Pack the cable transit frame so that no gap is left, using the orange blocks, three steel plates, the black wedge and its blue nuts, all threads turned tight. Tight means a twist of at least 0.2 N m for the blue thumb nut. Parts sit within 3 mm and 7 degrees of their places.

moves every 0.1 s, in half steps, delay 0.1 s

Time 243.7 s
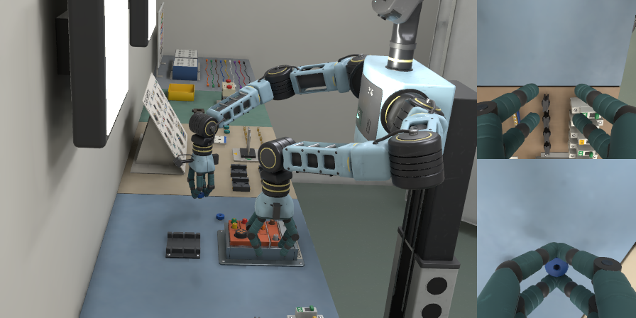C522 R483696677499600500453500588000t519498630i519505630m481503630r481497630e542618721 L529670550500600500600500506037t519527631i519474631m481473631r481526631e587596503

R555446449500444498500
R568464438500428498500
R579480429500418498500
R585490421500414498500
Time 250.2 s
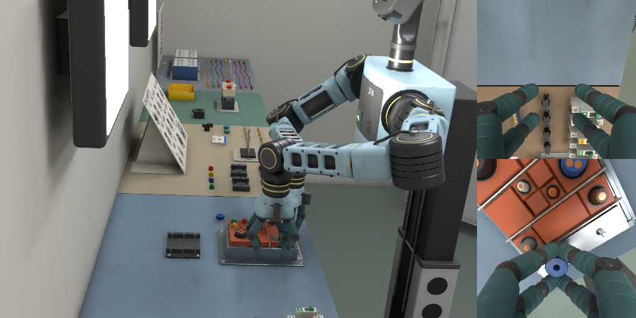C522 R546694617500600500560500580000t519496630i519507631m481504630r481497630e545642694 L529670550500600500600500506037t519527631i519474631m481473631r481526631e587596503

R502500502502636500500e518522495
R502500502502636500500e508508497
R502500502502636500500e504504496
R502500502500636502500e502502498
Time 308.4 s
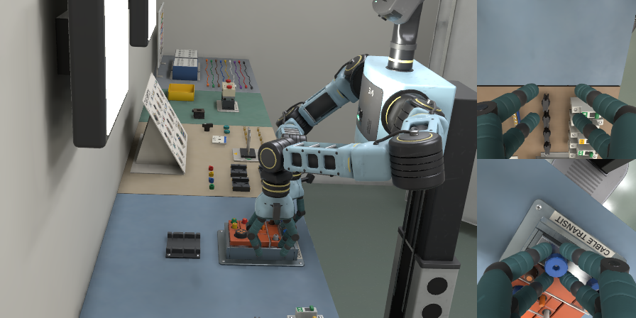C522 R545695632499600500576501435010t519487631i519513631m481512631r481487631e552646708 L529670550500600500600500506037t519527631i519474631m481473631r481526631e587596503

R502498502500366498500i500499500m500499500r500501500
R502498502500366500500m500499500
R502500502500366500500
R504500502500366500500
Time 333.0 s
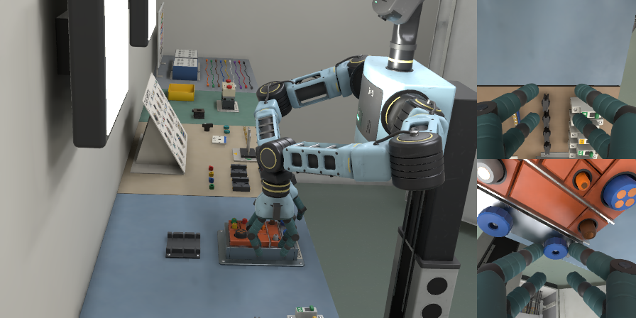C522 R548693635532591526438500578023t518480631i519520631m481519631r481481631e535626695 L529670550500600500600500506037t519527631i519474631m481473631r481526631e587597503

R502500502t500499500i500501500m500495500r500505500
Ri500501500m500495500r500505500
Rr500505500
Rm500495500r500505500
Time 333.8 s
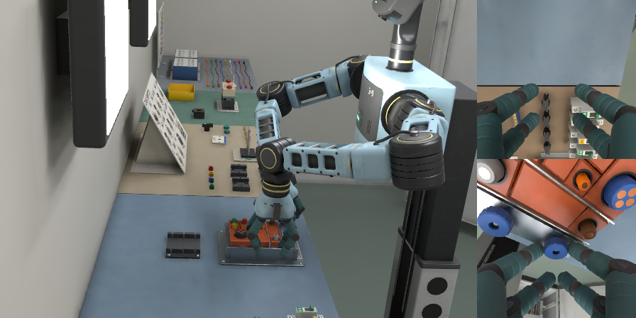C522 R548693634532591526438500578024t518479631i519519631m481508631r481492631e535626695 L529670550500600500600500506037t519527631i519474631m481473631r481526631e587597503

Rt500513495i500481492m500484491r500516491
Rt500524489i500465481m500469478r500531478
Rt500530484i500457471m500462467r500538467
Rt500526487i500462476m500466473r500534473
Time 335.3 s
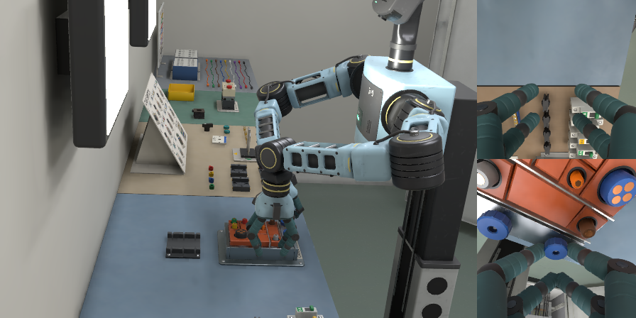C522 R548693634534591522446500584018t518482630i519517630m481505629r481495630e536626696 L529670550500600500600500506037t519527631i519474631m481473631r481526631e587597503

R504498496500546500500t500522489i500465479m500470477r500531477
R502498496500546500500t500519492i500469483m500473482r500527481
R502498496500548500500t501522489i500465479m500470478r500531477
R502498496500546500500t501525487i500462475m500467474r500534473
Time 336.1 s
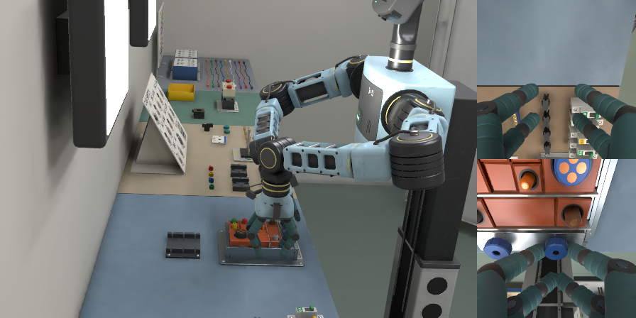C522 R549693632541591501496500600018t518483630i519517630m481505629r481495630e538628705 L529670550500600500600500506037t519527631i519474631m481473631r481526631e587597503

R502498496500538500500
R500498498500528500500
R500498498500520500500
R500498498500518502500
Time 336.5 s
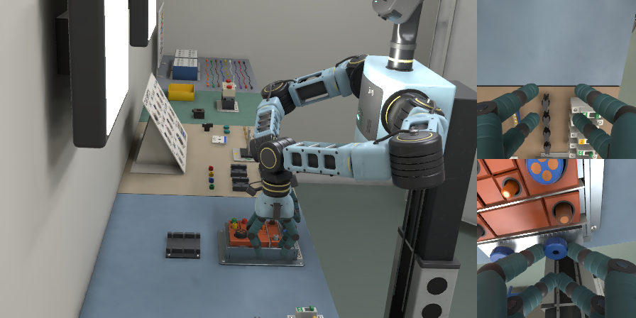C522 R549693632540591493516500599018t518482630i519517630m481505629r481495630e540628709 L529670550500600500600500506037t519527631i519474631m481473631r481526631e587596503

R498498498500516502500
R496498500500518502500
R494498500500526502500
R494498500500536502500
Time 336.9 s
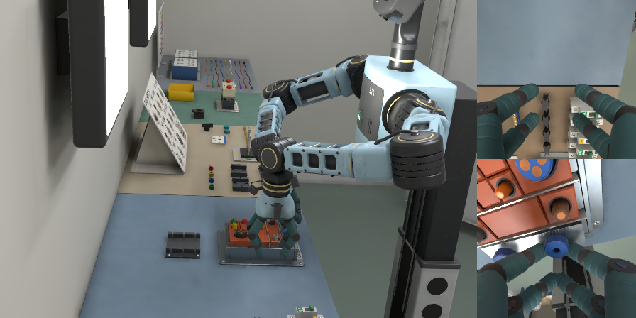C522 R549693631539591490526500597017t518484630i519516630m481505629r481495630e541628710 L529670550500600500600500506037t519527631i519474631m481473631r481526631e587596504

R494498500500542502500
R492498501500544502500
R490498501500546502500
R490498501500546502500
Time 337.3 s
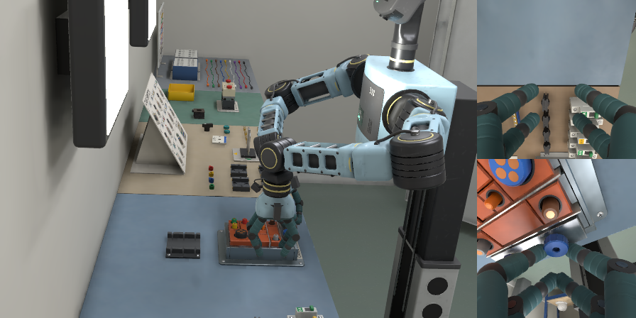C522 R549693630536591481547500588016t518484630i519516630m481505629r481495630e542629714 L529670550500600501600500506037t519527631i519474631m481473631r481526631e587596504

R490498501500548502500
R490498503500546502500
R490498503500538502500
R492498505500528502500
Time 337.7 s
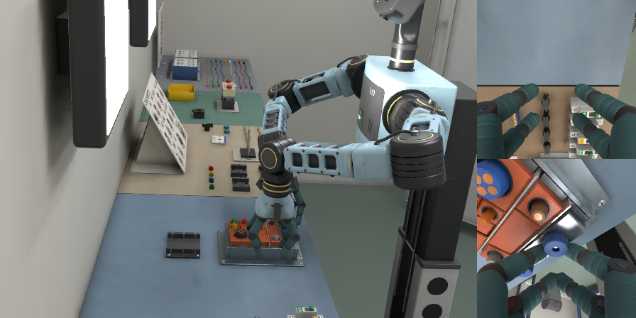C522 R549693629530591472568500573016t517484630i519516630m481505629r481495630e545630718 L529670550500600501600500506037t519527631i519474631m481473631r481526631e587596504

R492498507500522502500
R492498507500518502500
R492498507502518502500
R502500504500498500500
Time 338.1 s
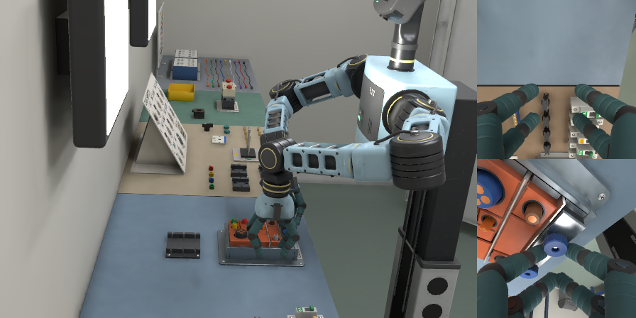C522 R548693628526591468577500564016t517484630i519515630m481505629r481495630e547630720 L529670550500600501600500506037t519527631i519474631m481473631r481526631e587596504

Ri499460473
hold
Ri499461473
Rt501526485i499461473
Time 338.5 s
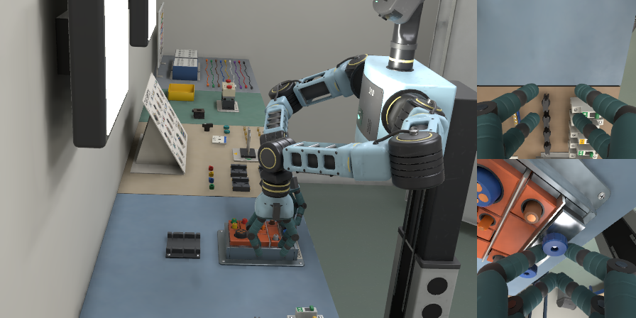C522 R549693628528591469575500566015t517484630i519515629m481505629r481495630e547630720 L529670550500600500600500506037t519527631i519474631m481473631r481526631e587596504

R498496504i499462473
R498488506i499462473
R498478506i499462474
R491472511t501523487i500465475m500463469r500537468
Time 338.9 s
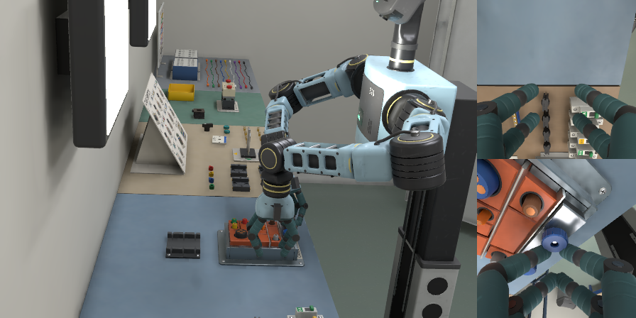C522 R550693627528591468575500566003t518489627i519509628m481505629r481495630e546631720 L529670549500600501600500506037t519527631i519474631m481473631r481526631e587596504

R489474515t501516492i500472480m500462469r500538468
R491482509i500472479
Rt500493506i500505505m500500502r500501501
Rt500495505i500505505
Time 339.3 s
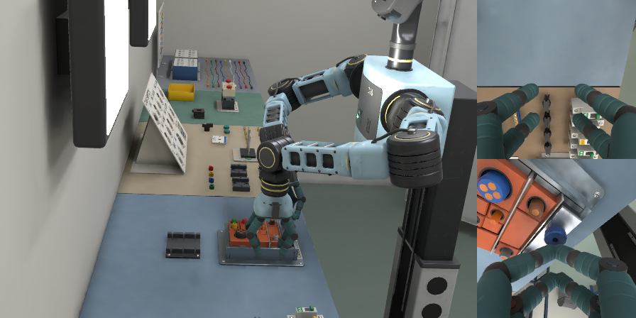C522 R548689629527591469576500565000t518494626i519504626m481504630r481495630e546629721 L528670551501600500600499506037t519527631i519474631m481473631r481526631e586596504

R506496498m500499501r500501501
Rt500501502i500500502
Rt500504501i500497501
Rt500498500i500504500m500505499r500496499
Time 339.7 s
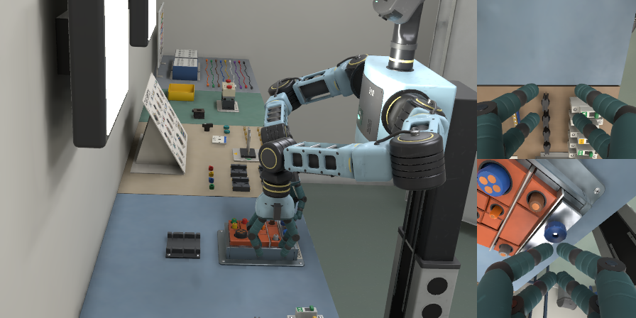C522 R548688628527591469575500566002t518490631i519507631m481507632r481493632e546628721 L529670550500600501600500506037t519527631i519474631m481473631r481526631e587596503

Rt500485500i500517500m500518499r500483499
hold
hold
hold
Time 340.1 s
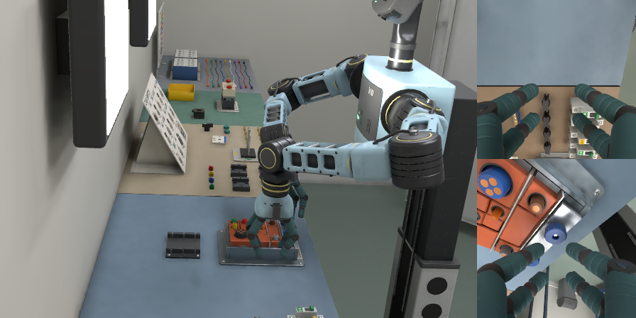C522 R548688628527591469575500566026t518478631i519520631m481520631r481480631e546628721 L529670550500600500600500506037t519527631i519474631m481473631r481526631e587596503

Ri500503500
hold
R502500502500488500500
R502500504500474500500
R502500506500460500500
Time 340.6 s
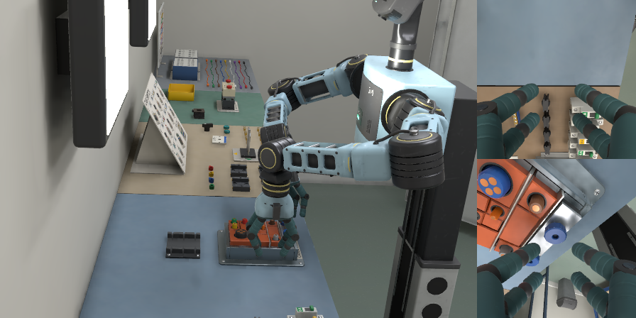C522 R548688629527591469575500567032t518476631i519524631m481524631r481476631e546628720 L529670550500600500600500506037t519527631i519474631m481473631r481526631e587596503

R500500506500456500500
R500500506500454500500
R500500506500454500500
R500500508500454500500
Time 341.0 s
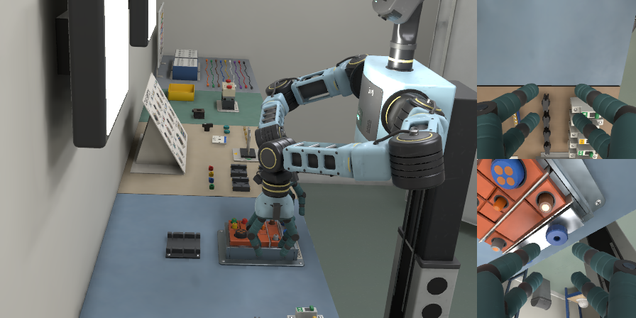C522 R548688629534591477557500582032t518476631i519524631m481524631r481476631e543628717 L529670550500600500600500506037t519527631i519474631m481473631r481526631e587596503

R501500508500454500500
R502500506500454500500
R502500506500454502500
R502500506500454500500
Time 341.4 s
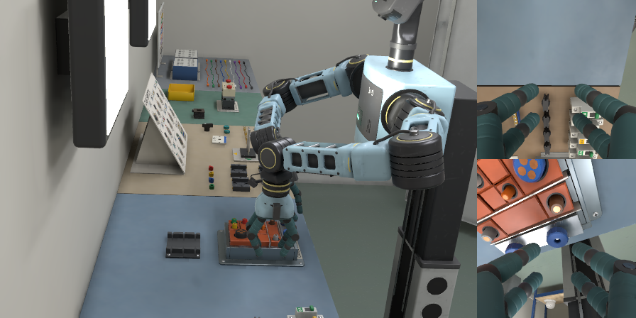C522 R548689631539591487532500595032t518476631i519524631m481524631r481476631e541627712 L529670550500600500600500506037t519527631i519474631m481473631r481526631e587596503

R501500508500454500500
R502500506500454500500
R502500506500454500500
R502500506500454500500
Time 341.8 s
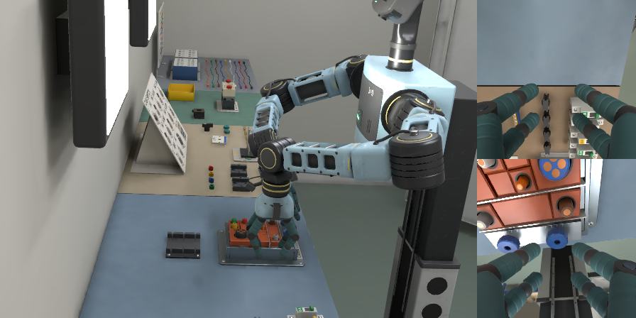C522 R548689632541591498506500600032t518476631i519524631m481524631r481476631e539627708 L529670550500600500600500506037t519527631i519474631m481473631r481526631e587596503

R502500506500454500500
R501502508500456502500
R501502508500456502500
R501500508500454500500
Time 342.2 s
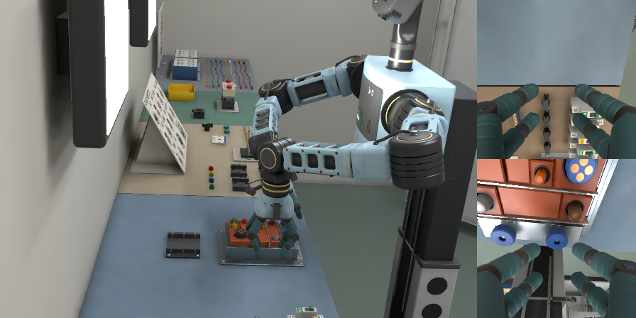C522 R548689633540591509479500598032t518476631i519524631m481524631r481476631e537626703 L529670550500600500600500506037t519527631i519474631m481473631r481526631e587596503

R502500506498454500500
R502500506500454500500
R502502506500456500500
R502506506500462500500
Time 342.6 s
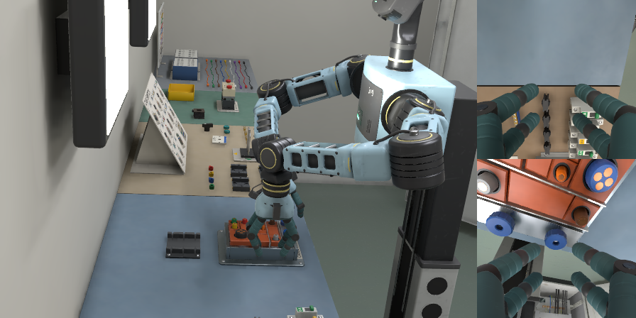C522 R548689634536591520451500587032t518476631i519524631m481524631r481476631e535625697 L529670550500600500600500506037t519527631i519474631m481473631r481526631e587596503

R502510506500472500500
R502516504
R502520504
R502518502
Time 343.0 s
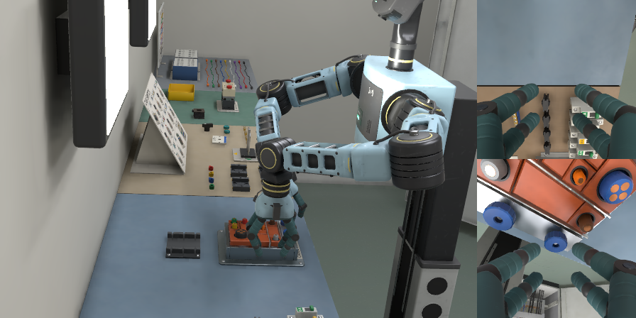C522 R548691634533591525438500579032t518476631i519524631m481524631r481476631e535625695 L529670550500600500600500506037t519527631i519474631m481473631r481526631e587596503

hold
hold
Rt500504500i500497500m500497500r500504500
Rt500505500i500495500m500495500r500505500
Rt500501500r500505500
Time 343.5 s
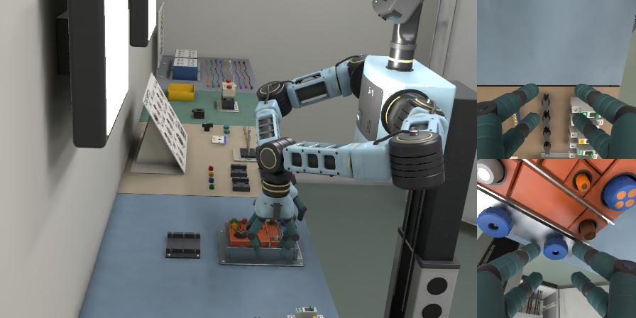C522 R548693634532591525438500578032t518476631i519524631m481524631r481476631e535626695 L529670550500600500600500506037t519527631i519474631m481473631r481526631e587596503

Ri500495500m500495500r500505500
Ri500495500m500495500r500505500
Ri500494500m500495500r500505500
Rm500495500r500505500
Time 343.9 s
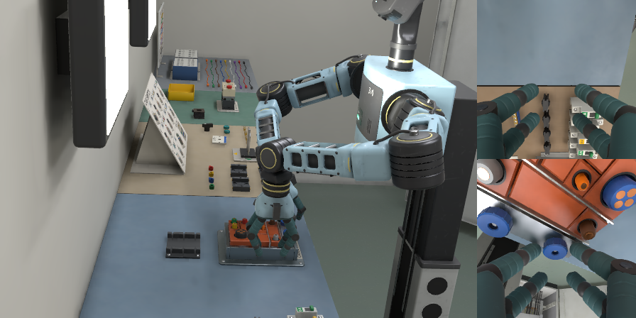C522 R548693635532591526438500578030t518476632i519522631m481518631r481482631e535626695 L529670550500600500600500506037t519527631i519474631m481473631r481526631e587596503

Ri500493499m500495500r500505500
Ri500493499m500495500r500505500
R504500502498498500500i500493499m500495500r500505500
Ri500493499m500495500r500505500
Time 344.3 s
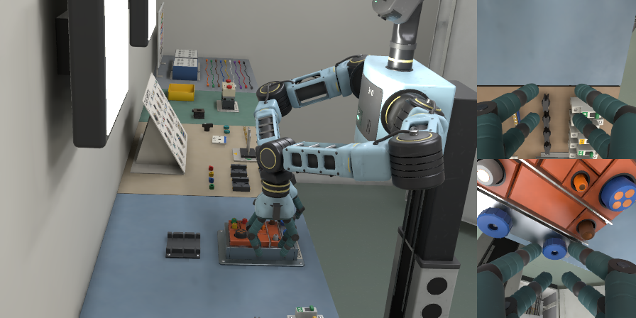C522 R547693635532591526438500579027t518477631i519519632m481513631r481488631e535625695 L529670550500600500600500506037t519527631i519474631m481473631r481526631e587596503

Ri500498500m500495500r500505500
Rm500495500r500505500
Ri500499499m500495500
Rt500511496i500484493m500487493r500513493
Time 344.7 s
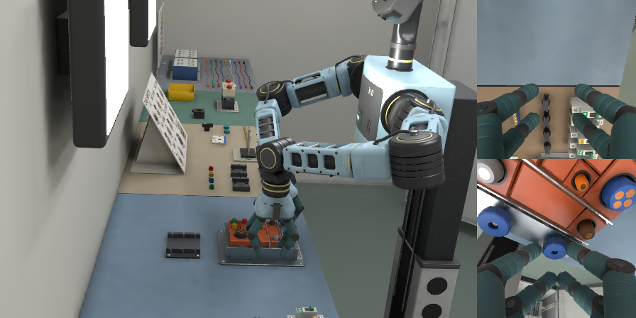C522 R547693635532591525437500578025t518477631i519517632m481507631r481493632e535625695 L529670550500600500600500506037t519527631i519474631m481473631r481526631e587596503

Rt500522491i500467482m500472481r500528481
Rt500530485i500456469m500462467r500539466
Ri500457469
Rm500463468
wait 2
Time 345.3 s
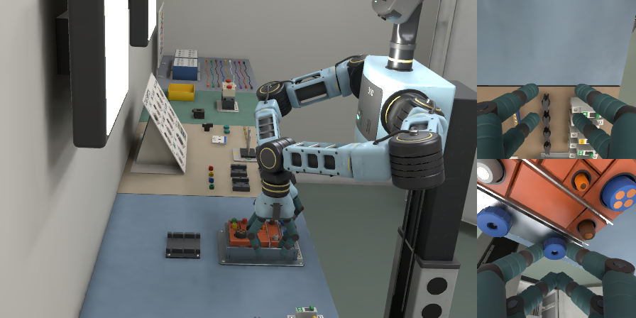C522 R547693635532591525438500578017t518482629i519515631m481505630r481496630e535625695 L529670550500600500600500506037t519527631i519474631m481473631r481526631e587596503

R504500500500506500500
R506500496500520500500
R506500496500534500500
R508498495500544500500
R508498495498546500500
